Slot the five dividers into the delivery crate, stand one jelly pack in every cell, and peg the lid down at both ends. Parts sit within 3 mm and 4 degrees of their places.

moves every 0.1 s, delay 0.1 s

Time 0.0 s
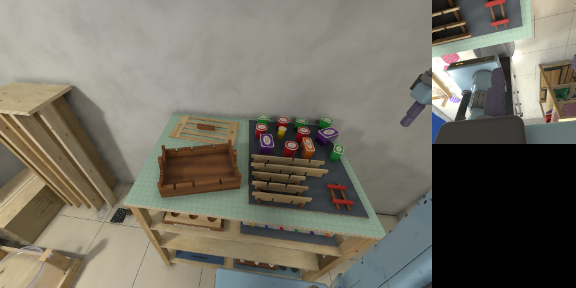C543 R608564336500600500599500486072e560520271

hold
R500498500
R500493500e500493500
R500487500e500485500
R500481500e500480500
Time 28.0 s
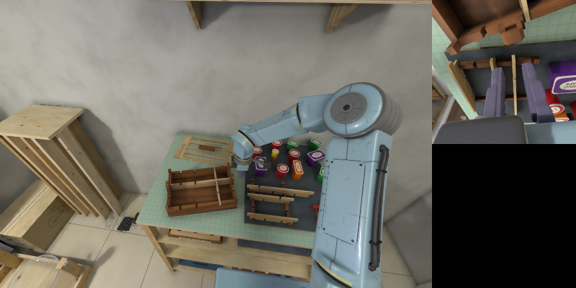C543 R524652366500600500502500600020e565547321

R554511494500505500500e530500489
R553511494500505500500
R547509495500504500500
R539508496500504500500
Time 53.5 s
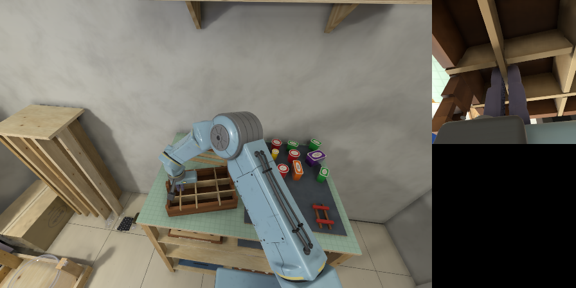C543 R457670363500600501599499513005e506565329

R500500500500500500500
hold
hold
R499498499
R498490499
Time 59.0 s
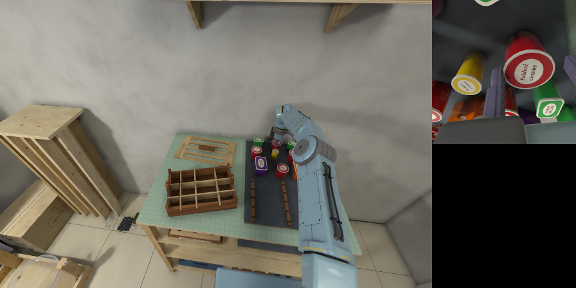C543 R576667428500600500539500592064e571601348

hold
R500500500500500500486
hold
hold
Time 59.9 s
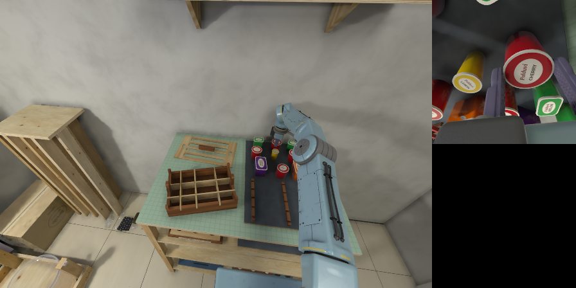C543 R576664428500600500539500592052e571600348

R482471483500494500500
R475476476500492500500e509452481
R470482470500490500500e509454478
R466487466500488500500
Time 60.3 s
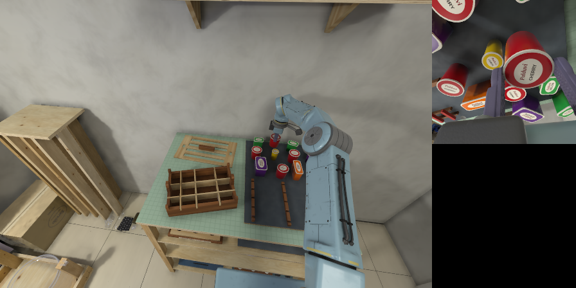C543 R569652422500600500532500595052e573583343

R463488463500488500500
R461489462500487500500
R460489462500487500500
R461489462500487500500
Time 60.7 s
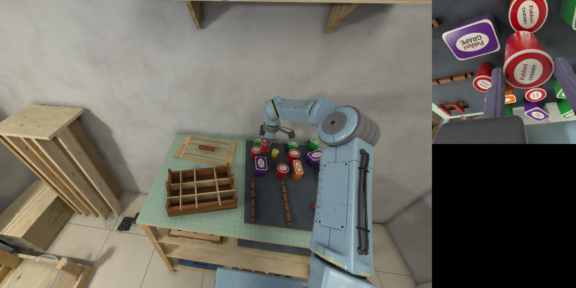C543 R553647406500600500514499599052e573565334

R461489461500487501500
R461489462499487501500
R461489462499487500500e490479485
R461489462500487500500e490481485
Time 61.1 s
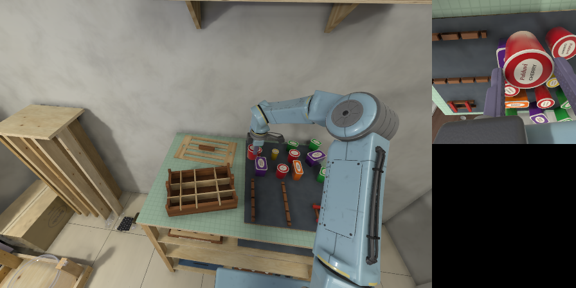C543 R536643390500600500495500600052e569553326

R462489462500487500500
R461491462500487500500
R461495462500487500500
R465503465500488501500
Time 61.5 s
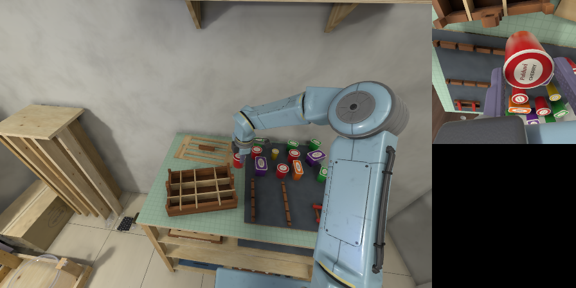C543 R520638373501600501475500597052e563545319

R473516474499491501500
R484524484499495500500
R494521494
R498512498
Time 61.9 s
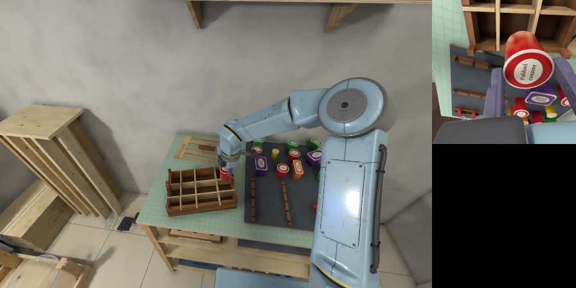C543 R508644362500600500462500593052e557544320

R500505500
hold
hold
R501510499
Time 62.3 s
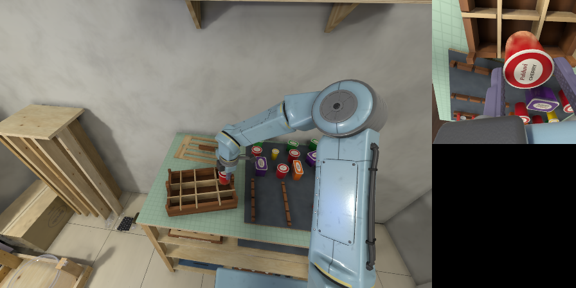C543 R507647361500600500462500593052e557545322

R501520498
R500525499
R500525499501500499500
R500523499e496513512
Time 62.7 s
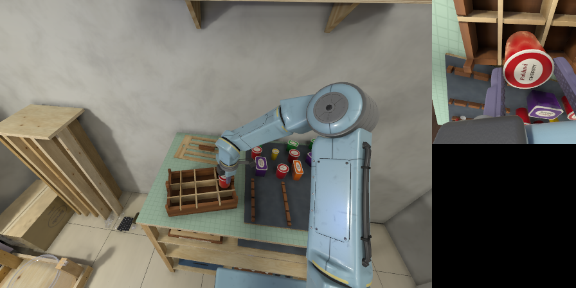C543 R508654361500600500462500593052e555549325

R500518500e499512511
R501514501e498509508
R500511500
R499506499
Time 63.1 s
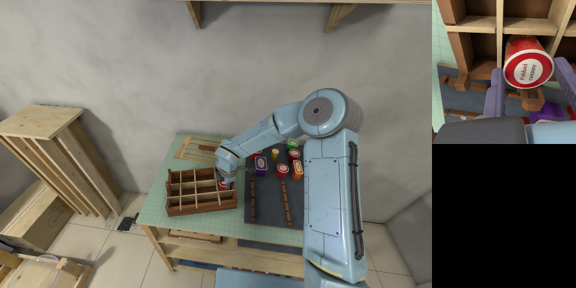C543 R508663361501600501462500593052e554554329

R500501500
hold
hold
R500501500500500500512
hold
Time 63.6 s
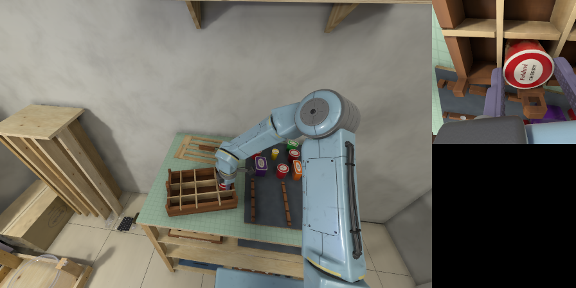C543 R508664361501600501462500593052e553554330

hold
hold
R500499500
R500497499
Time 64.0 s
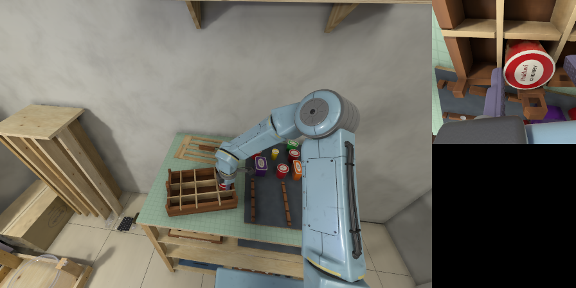C543 R508665361501600501462500593064e553554330

R501489499
R501476500
R511471506500500499500
R529478516502499497500
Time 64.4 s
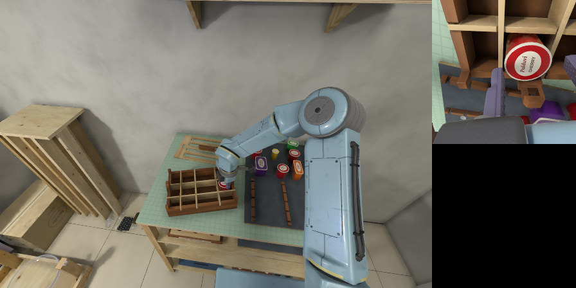C543 R508659361501600501462500592064e555551327

R544488524503498496500
R550496527503497495500
R550500527503497494500
R550501527503497494500
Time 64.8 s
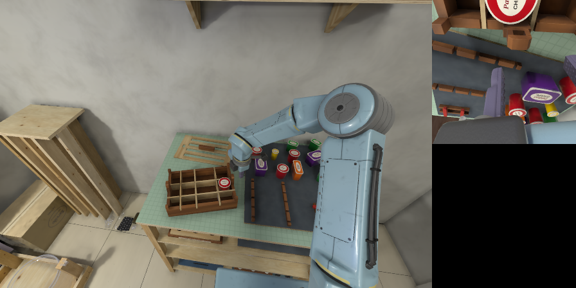C543 R524653369506600504459498591064e562548323

R550501527503497495500
R551501527503497495500
R550501527503497494500e518509502
R550500527504497494500
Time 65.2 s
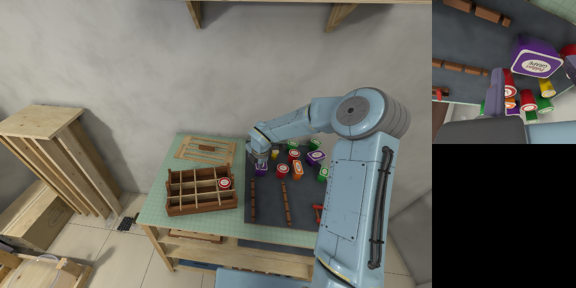C543 R546653381514599509455498589064e570550323

R550501527504497494500
R550500527503497494500
R549501527503497495500
R550501528504497495500
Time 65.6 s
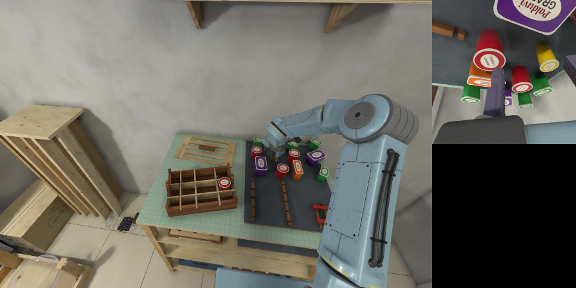C543 R568653393522597514451498587064e577555324

R550501527504497494500
R549500527503497494500
R550500527503497494500e517521507
R550500528504497495500
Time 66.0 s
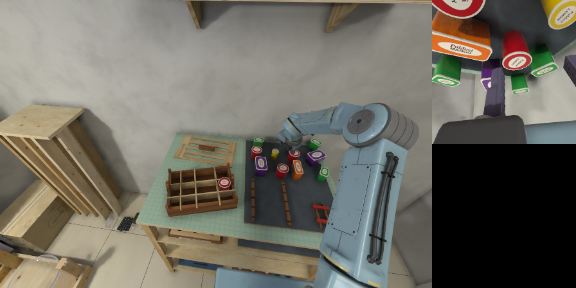C543 R589653404529594519447499585064e583562327

R549501527504497495500
R549500527504497494500
R550500527504497494500
R550500527504497494500
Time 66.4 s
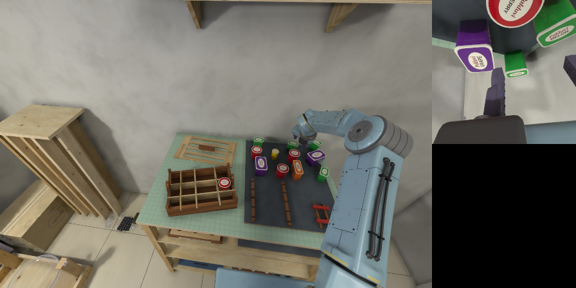C543 R611653416535590525444499583064e590572330

R545501526503498495500
R539500523503498496500
R530500518502498496500
R519500511502498497500
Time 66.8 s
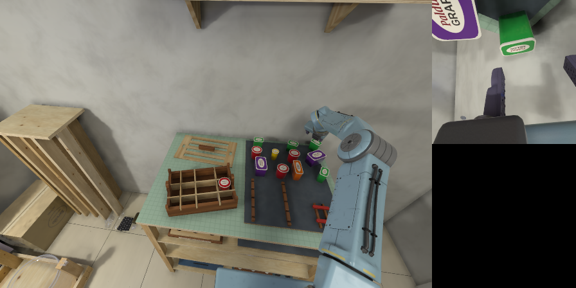C543 R631654426540586530441500581064e594587335

R508500507
hold
hold
hold
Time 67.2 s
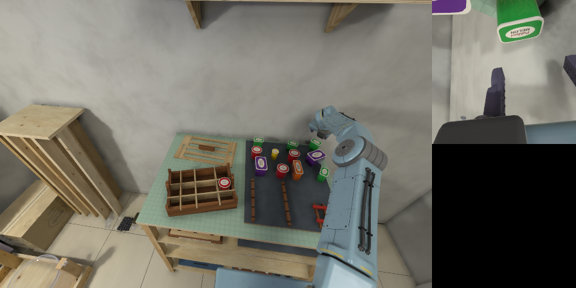C543 R637653430542585532439500580064e594593337

hold
R497510496500501500500
R495521492500502501500
R497525494500502501500
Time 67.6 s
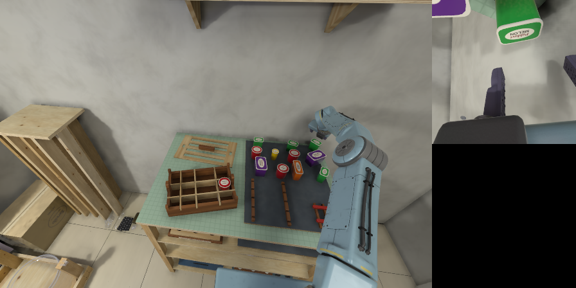C543 R636655429542585532440500580064e594592336

R500523499500502500500
R502519503
R503513505
R503506503
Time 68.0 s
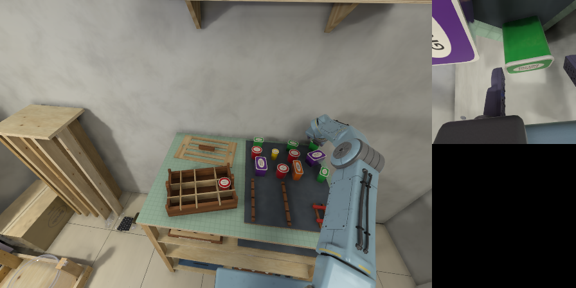C543 R636665428543585531442500581064e595596337

hold
R500500501
hold
hold
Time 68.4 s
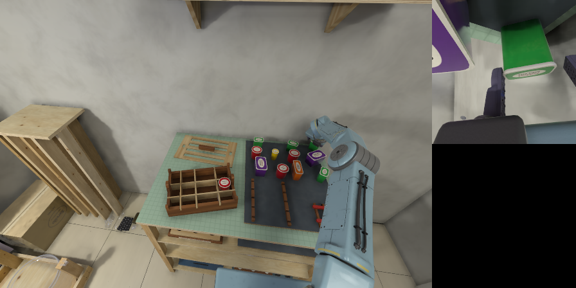C543 R636666429543585531442500581064e594599338

hold
R500500500500500500486
hold
hold
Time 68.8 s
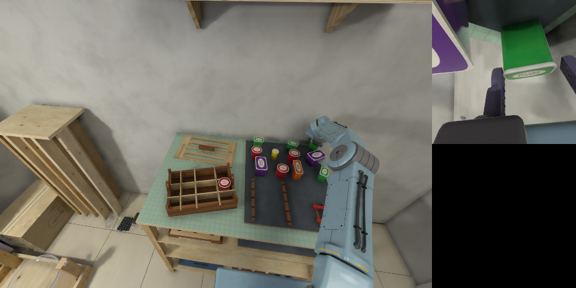C543 R636666429543585531442500581055e594599338

hold
R500498499
R500486499500500500496
R500470500
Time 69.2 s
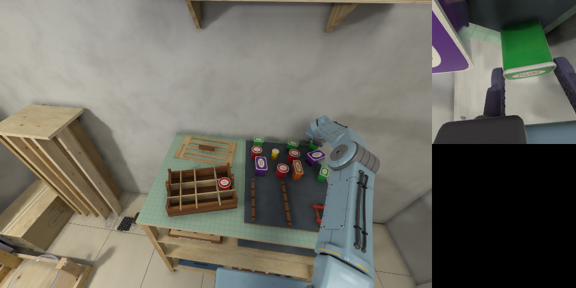C543 R636666429543585531442500581052e594599338

R496457499500501500500e499476494
R491453496500503500500
R478460489500508500500
R464470483500513500500
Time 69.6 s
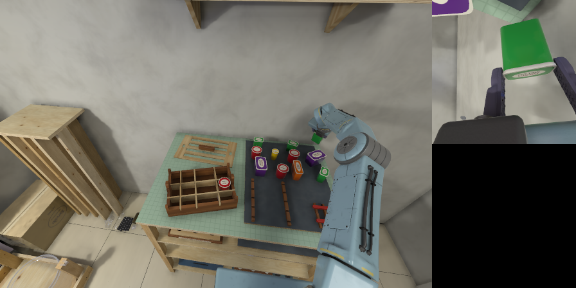C543 R633648428544585530445499583052e593589336

R455482479499515500500
R452489477499517500500
R451494476500517500500
R450497476500517500500e474477497
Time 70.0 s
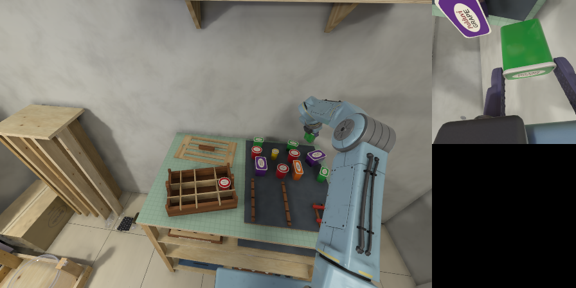C543 R614641419549585519465500594052e583571333

R451498476499518500500
R451499476499518500500
R450499476500517500500
R449499476500517500500
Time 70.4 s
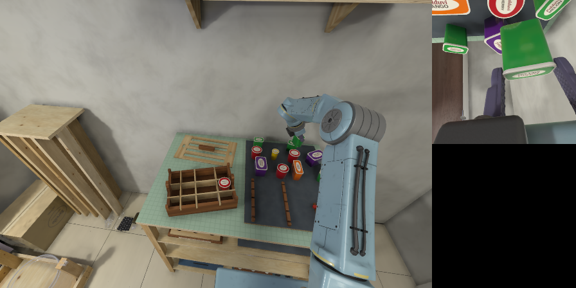C543 R593639408553585506490499599052e571562332

R450499476499517500500
R450499476499517500500
R449498476500518500500
R449498476500518500500e478495500
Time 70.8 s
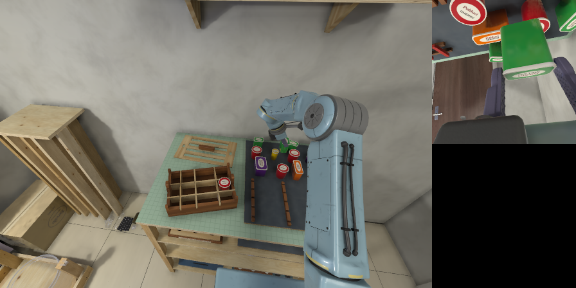C543 R572639398552585493515499599052e559557332

R449499476499517500500
R450499477499517500500
R449499477500517500500
R449499476500517500500
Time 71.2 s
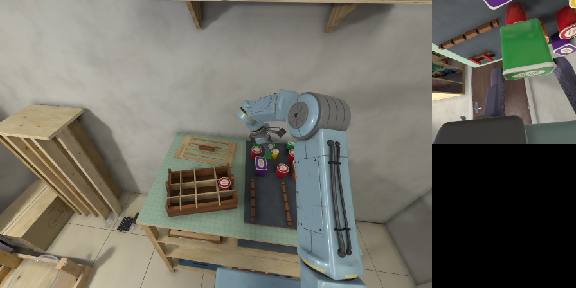C543 R551638388549585480539499592052e549556331

R449499476499517500500
R449498477499517500500
R449499477500517501500
R449499476500517500500
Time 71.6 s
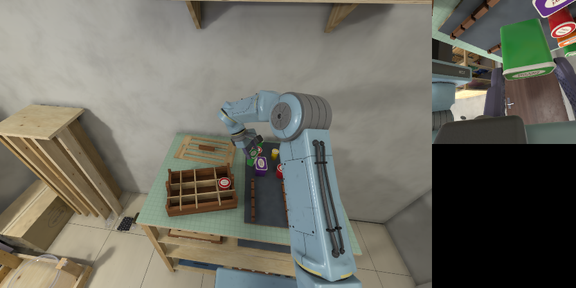C543 R529637378542585468561499579052e539555331

R449498476499517500500e483503500
R449498477499517500500
R450498477500517500500
R448498477500517500500
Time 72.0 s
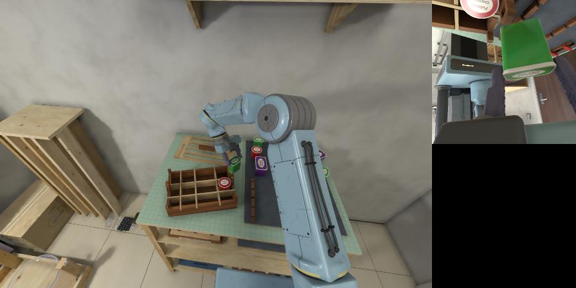C543 R507637368533585458579499561052e531555330

R449498477500517500500
R450499478500517501500
R449499477500517501500
R449499477500517500500
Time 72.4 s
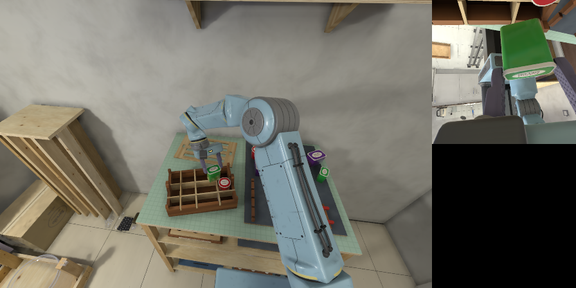C543 R485636358521585452592500540052e523556329

R450504478500517500500
R454511480500515500500
R467521486499511500500
R481527492500507501500
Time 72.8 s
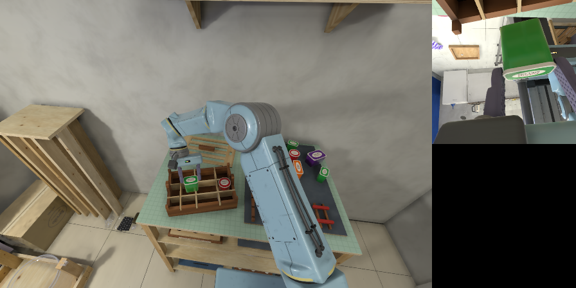C543 R464639349510585448598499517052e514558327

R493523497e498512508
R498514499
hold
R501502501
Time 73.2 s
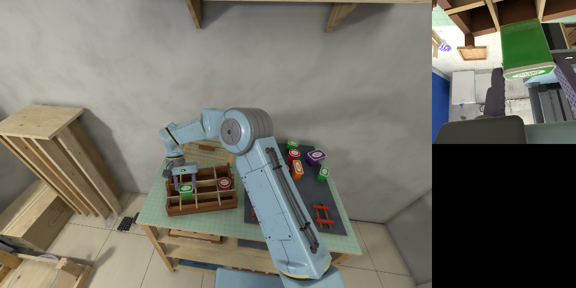C543 R461647347507585448599500513052e512563330

hold
hold
R500509500500500499500
R500519499
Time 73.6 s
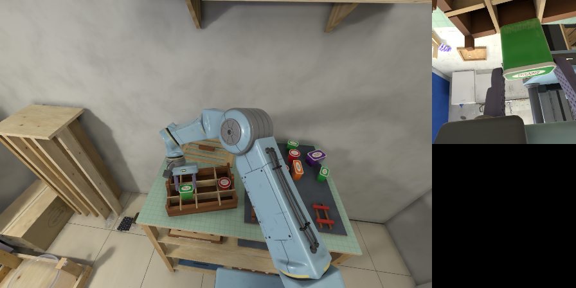C543 R461648348507585448599500513052e512563330

R500526500
R501526500
R500522500
R500517500
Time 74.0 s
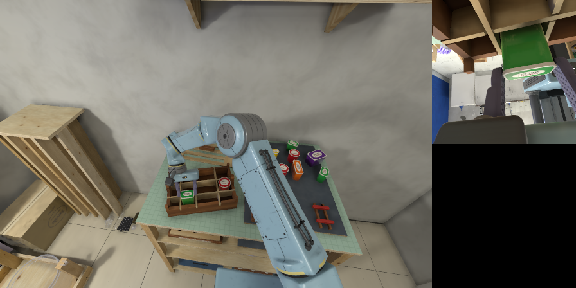C543 R461658347508585448599499513052e510568333

R500513500
R500511500
hold
R500501500
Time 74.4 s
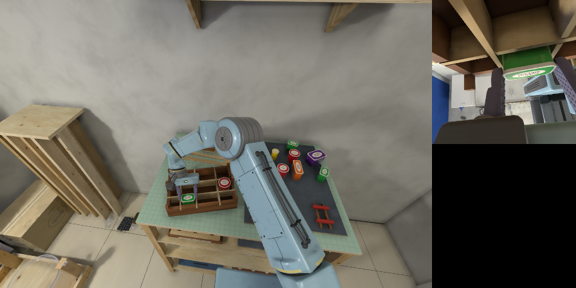C543 R461664348508585448599499513052e509572334

hold
hold
R500501500500500500512
hold
hold
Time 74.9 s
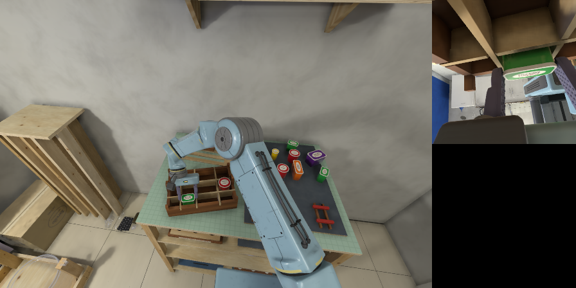C543 R461664348508585448599499513058e509572335

hold
R500499500
R499498500
R499489500
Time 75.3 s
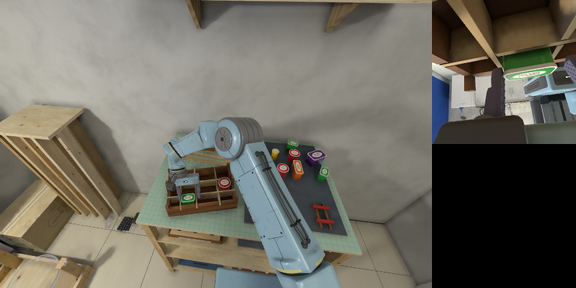C543 R461664348508585448599499513064e509572335

R499476500
R509472509503501500500
R524478523506503500500
R535488535508504500500
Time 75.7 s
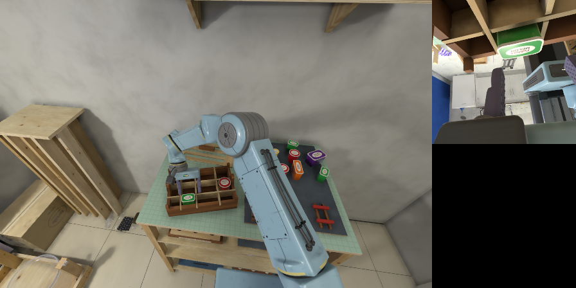C543 R464655350507587451599499512064e510567332

R539497539509504500500
R540502540510504500500
R540502540510504500500
R540502540510504499500
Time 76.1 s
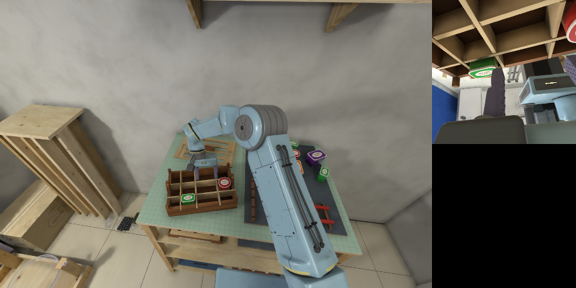C543 R480653367504593462600498506064e520563333

R540502540510504499500e523501507
R540502540510503500500
R541502541510504500500
R540503539510504500500
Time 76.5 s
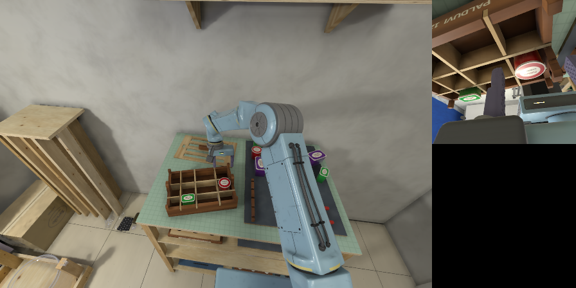C543 R498654384503597476600497500064e530563336

R540502540511504500500
R540502540510504500500
R540502540510504499500
R540502540510504499500
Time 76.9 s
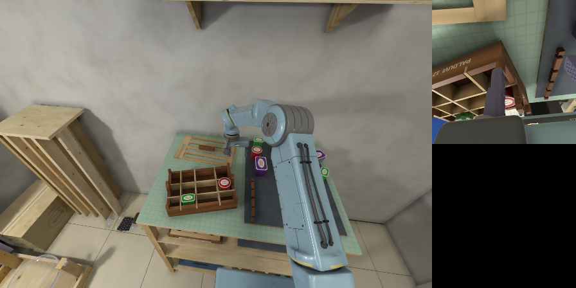C543 R515655402502600490600497493064e538566339

R541501540510504500500
R541502540510504500500
R541502540511504500500
R536501537510504500500
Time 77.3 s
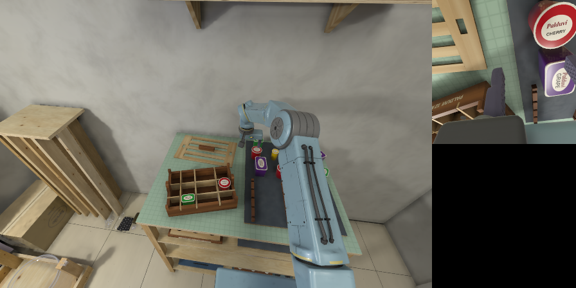C543 R533656419503600505599498487064e545573342

R532501533508503500500
R525501524506502500500
R515501515505502500500
R507500508
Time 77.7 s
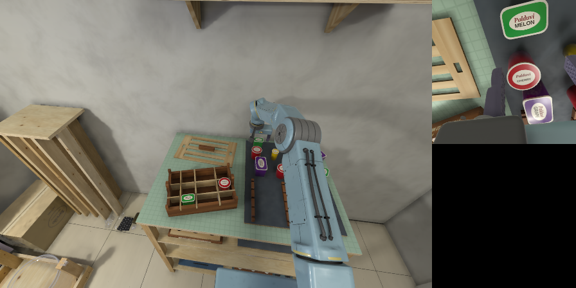C543 R546656431503599516599500483064e551581346

R502500503
R501500501
hold
hold
R500506509
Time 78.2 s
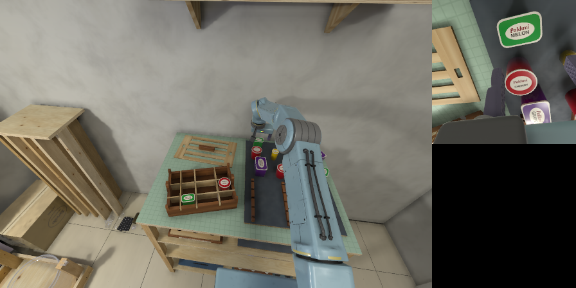C543 R547656433503598517598500482064e552582346

R500512518
R501519519500499500500
R502520513
R502517507
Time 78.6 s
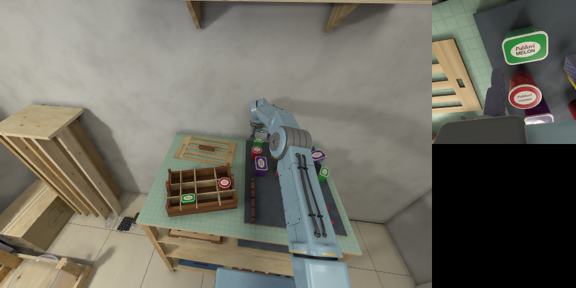C543 R547661438503598517599500483064e550594350

R502513504
R502507502
hold
hold
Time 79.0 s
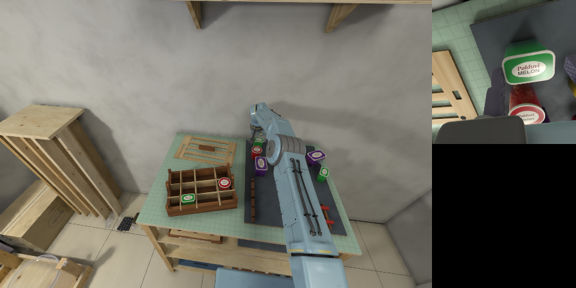C543 R548666440503598517599500483064e550601352

hold
R500500500500500500485
hold
hold
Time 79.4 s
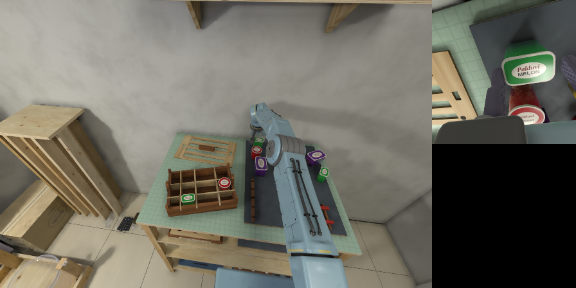C543 R548667440503598517599500483056e550601352

hold
R500492499
R500478499500500500496
R499464497
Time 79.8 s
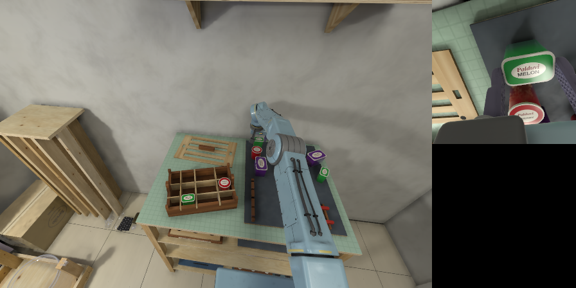C543 R548664440503598517599500483052e550600351

R497455493
R493457485500499499500
R489468477500498499500
R485479471500497500500e504450479
